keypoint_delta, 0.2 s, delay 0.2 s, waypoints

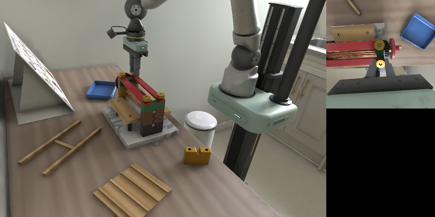R -81 338 843, 0 100 0, -53 0 85, 23. Base. Camera 506, 4 50 86, 100 -8 0

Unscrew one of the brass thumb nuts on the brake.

R501500500495501533502501471 B500501500
